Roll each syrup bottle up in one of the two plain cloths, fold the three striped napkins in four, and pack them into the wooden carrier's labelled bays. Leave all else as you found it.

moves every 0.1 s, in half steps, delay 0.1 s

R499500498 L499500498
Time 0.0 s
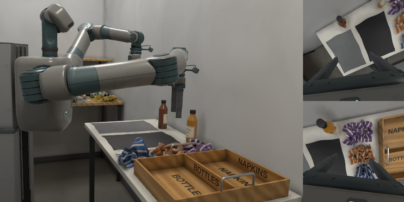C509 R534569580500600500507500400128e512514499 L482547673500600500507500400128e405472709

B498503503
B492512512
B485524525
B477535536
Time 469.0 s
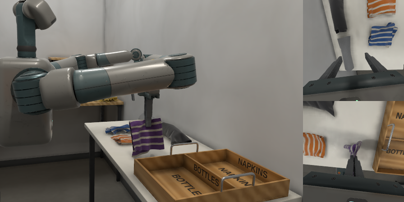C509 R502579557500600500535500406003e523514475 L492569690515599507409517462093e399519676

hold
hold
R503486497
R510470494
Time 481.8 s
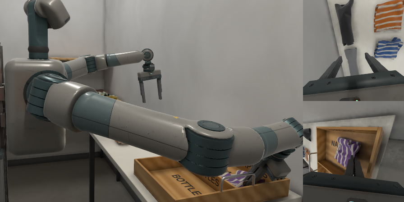C509 R586608484478582553532557424004e531550400 L509569672515599507409517462093e415519659

R493490513
R493490513
hold
hold
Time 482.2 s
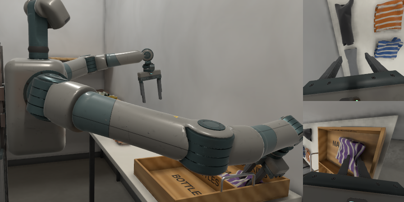C509 R585607486478582553532557424028e531549400 L509569672515599507409517462093e415519659

R498500501
hold
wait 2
R503494490498500499500
R507488481494500498500
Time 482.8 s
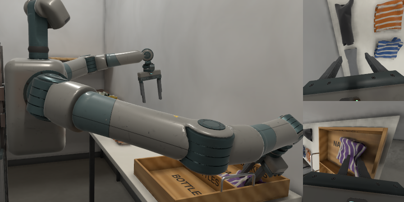C509 R585606486478582553532557424028e531549400 L509569672515599507409517462093e415519659

R512480472489500495500
R512474470485500494500
R510468470480500491500e504458499
R510462472474500489500
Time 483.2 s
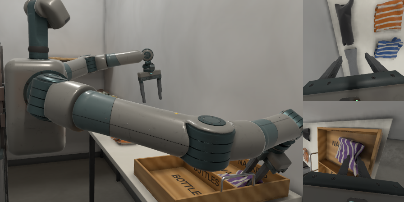C509 R587604482480585549533553422028e532546400 L509569672515599507409517462093e415519659

R508458477470500488500
R504456486470500488503
R499452496470500488500
R495450503470500488500
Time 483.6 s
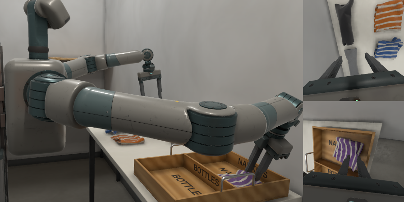C509 R588596478487594532536535414031e533537402 L509569672515599507409517462093e415519659

R491450510472500488500
R489452518474500489500
R486456521477500492500
R486462523483500493503
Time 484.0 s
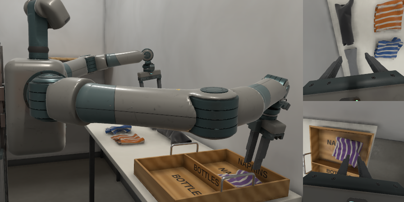C509 R587587480493598517538518409031e535529407 L509569672515599507409517462093e415519659

R483466526487500494500
R479466532489500495500
R474468537488500497500
R473470538488500497500
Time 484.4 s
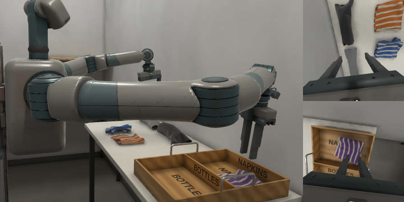C509 R584581485497600509538509408034e537525412 L509569672515599507409517462093e415519659

R473474540490500497500
R473474538493500496500
R473478538493500496500
R477482533494500498503
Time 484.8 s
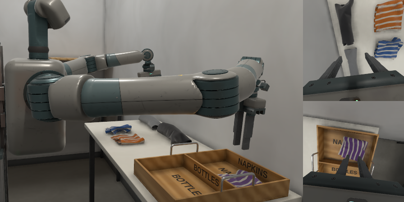C509 R581577491498600504538504408034e538522417 L509569673515599507409517462093e415519659

R480486530496500499500
R484490523498500499500
R488494513
hold
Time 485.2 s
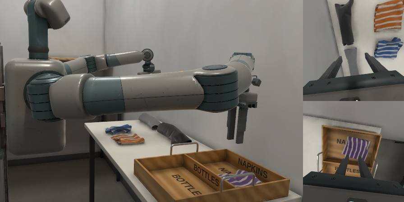C509 R577574497500600500538501408037e539520422 L509569673515599507409517462093e415519659

hold
hold
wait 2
R486498513
R472496528
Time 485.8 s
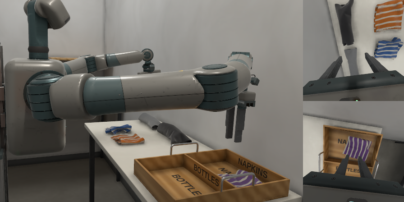C509 R576574498500600501538501408037e539520422 L509569672515599507409517462093e415519659

R455494546e505488528
R443494557e505486535
R432494569
R426494578500500500503
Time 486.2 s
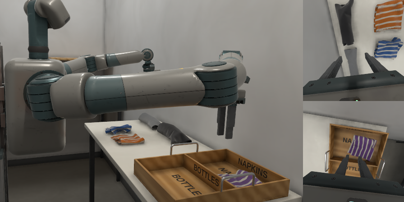C509 R567572507500600500538500408037e540518427 L509569673515599507409517462093e415519659

R420494584
R416494590500498500500
R414496591
R414498591
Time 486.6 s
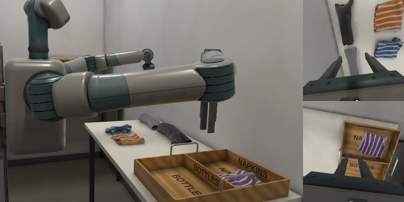C509 R554571522500600500539500408040e541516439 L509569673515599507409517462093e415519659

R416498590500500500500
R419500586e497486582
R422502583
R423508581
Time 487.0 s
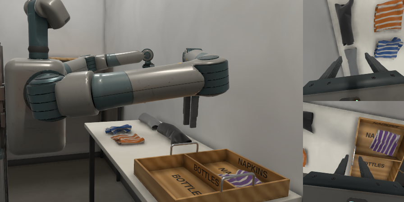C509 R540571537501600499539499408040e540514453 L509569673515599507409517462093e415519659

R423512581
R420516582
R420520584
R420522584
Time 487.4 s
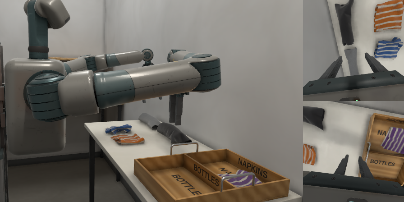C509 R528573549500600499539499408040e539514464 L509569673515599507409517462093e415519659

R422526585
R424528583
R424532583e470510591
R424534583e466510590
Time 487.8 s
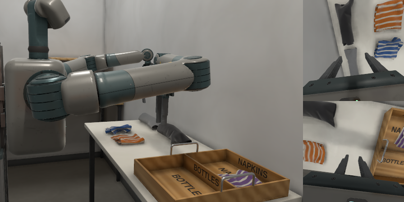C509 R513578566500600499539499408040e534516484 L509569673515599507409517462093e415519659

R425536581
R425538580502500501503
R427540580
R429544582
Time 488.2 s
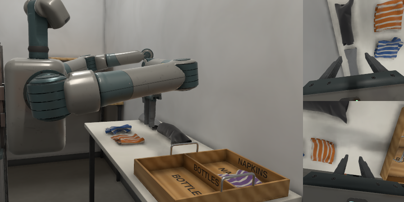C509 R502583578500600499539499408043e528518496 L508569673515599507409517462093e415519659

R425554588504502501500
R423564587
R432568579504502501500
R443568568504502499500
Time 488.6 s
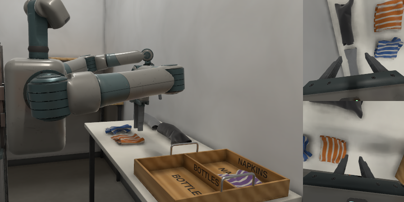C509 R488594595499600500538500407043e517525514 L508569673515599507409517462093e415519659

R461562546
R479556525
R491546510
R497536503502500501500
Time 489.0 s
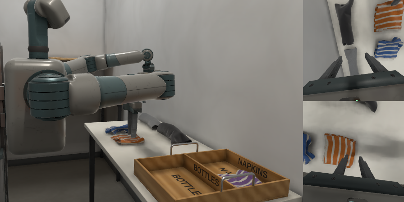C509 R483604601500600501537501407043e512531520 L509569673515599507409517462093e415519659

R498524499
hold
hold
hold
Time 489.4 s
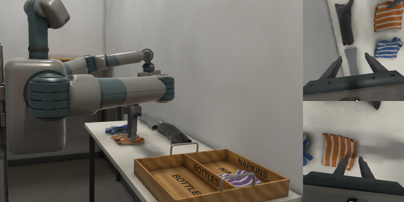C509 R483607601499600502537502407043e512533520 L509569673515599507409517462093e415519659

hold
hold
hold
R499498496
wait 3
R499504502
R499508504
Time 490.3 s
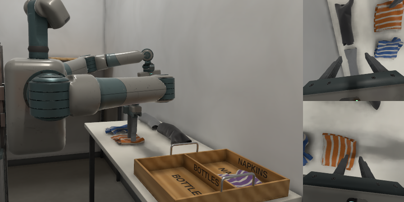C509 R483607601499600502537502407043e512533520 L509569673515599507409517462093e415519659

R498512508
R498514508
R498516508
R497516503
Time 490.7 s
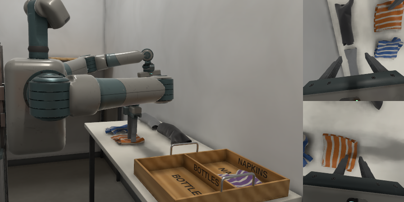C509 R483609603499600502537502407043e511534521 L508569673515599507409517462093e415519659

R498516501
R498516499
R500516500
R500514500
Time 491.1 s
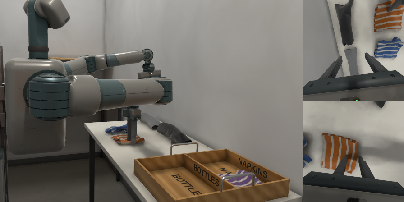C509 R482612603499600502537502407043e510536522 L509569673515599507409517462093e415519659

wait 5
R499502498
hold
hold
R499502498
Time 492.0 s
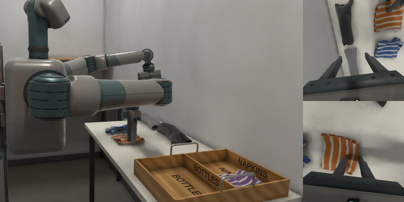C509 R482613603499600502537502407043e510537522 L509569673515599507409517462093e415519659

hold
R499502498502500501495
R498502501
R497502503500500500495
R497502505
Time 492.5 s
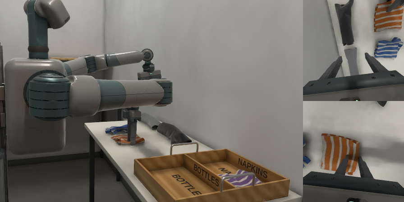C509 R482613603499600502537503407033e510537522 L509569673515599507409517462093e415519659

R497502505500500500495
R497504503
R497504503500500500495
R497502505
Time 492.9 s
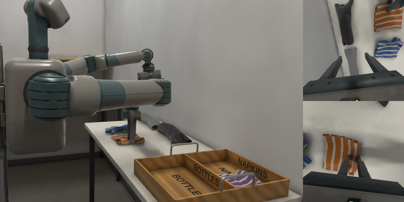C509 R482613605499600502537502407023e509537523 L508569673515599507409517462093e415519659

R495502505500500500495
R495502505
R497504503
hold
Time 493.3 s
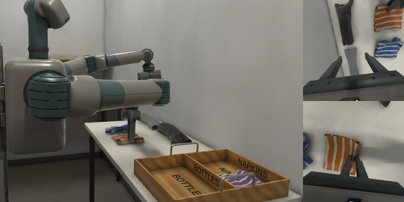C509 R482613606499600502537502407018e508537524 L509569673515599507409517462093e415519659

hold
R498504499
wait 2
R498502499500500500494
R498502501
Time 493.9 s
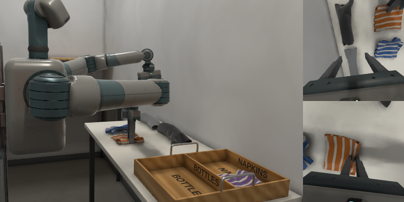C509 R481613606499600502537502407018e508537524 L508569673515599507409517462093e415519659

R497502503500500500492
R497504505500500500494
R495506505
R495508503
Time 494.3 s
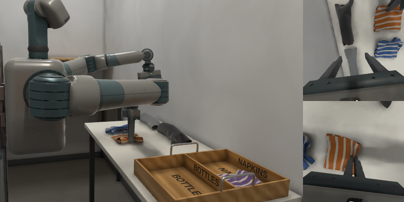C509 R481612607499600502537502407006e507537525 L508569673515599507409517462093e415519659

R496506499
R499504498501500498495
hold
hold
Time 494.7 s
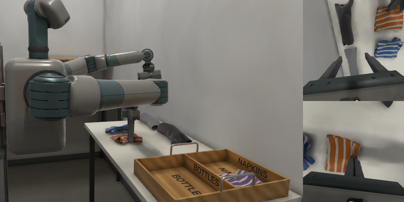C509 R481613607499600502537502407003e507537525 L508569673515599507409517462093e415519659

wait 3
R501494498
R501484496
R501476496
R502472494
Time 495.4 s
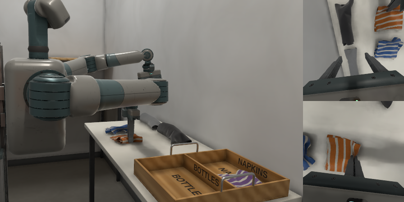C509 R481611607499600502537502407003e507536525 L509569673515599507409517462093e415519659

R502470494
R502466494
R500466494
R500466494
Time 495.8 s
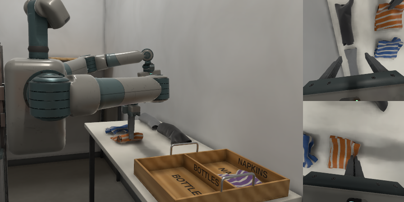C509 R481606607500600502537502407003e508532524 L509569673515599507409517462093e415519659

R500472494
R501478496
R499486496
hold
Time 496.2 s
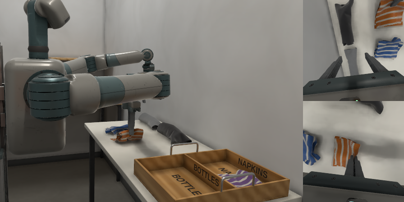C509 R481602606499600502537502407003e508530524 L509569673515599507409517462093e415519659

hold
hold
hold
R501492498
R501484496498500499500
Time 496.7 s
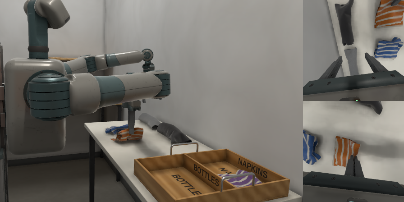C509 R481601606499600502537502407003e508530524 L509569673515599507409517462093e415519659

R502474494
R502468492498498499500
R502464492498498499500
R502462492498498501500
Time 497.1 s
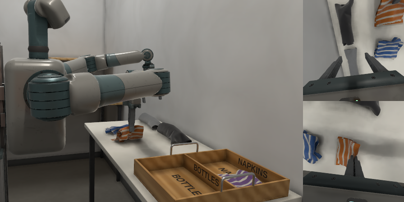C509 R482596605500600501538501407003e508526524 L508569673515599507409517462093e415519659

R503462490
R503462490
R505462489
R507462487
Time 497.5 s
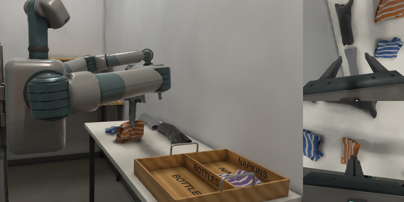C509 R483590604499600500538501408003e508523523 L509569673515599507409517462093e415519659

R508462486
R508462484
R508466484
R508468486
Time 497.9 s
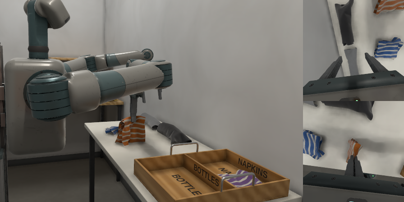C509 R484584603499600500538501408003e509520521 L509569673515599507409517462093e415519659

R507474487
R504480491
R502488492
hold
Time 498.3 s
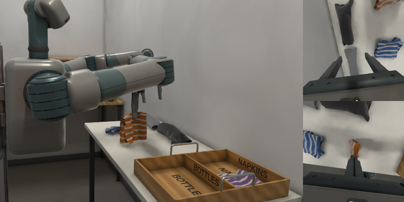C509 R485579601499600500538500408003e511517520 L509569673515599507409517462093e415519659

hold
hold
hold
hold
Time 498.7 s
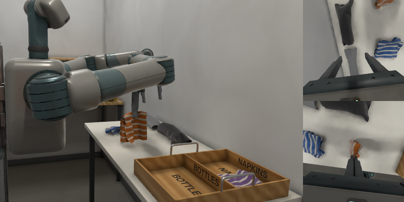C509 R486578601499600500538500408003e511516519 L509569673515599507409517462093e415519659

hold
hold
hold
hold
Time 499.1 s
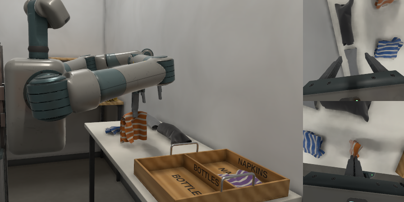C509 R486578600499600500538500408003e511516519 L509569673515599507409517462093e415519659

hold
hold
hold
hold
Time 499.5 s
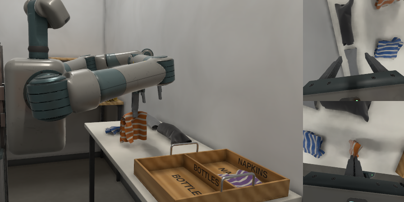C509 R486578600499600500538500408003e511516519 L509569673515599507409517462093e415519659

hold
R504484493501500498500
R510466486
R520448478
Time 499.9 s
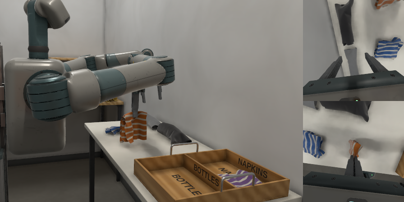C509 R486578600499600500538500408003e511516519 L509569673515599507409517462093e415519659

R526438472
R531436467
R534440464499500498500
R538446458
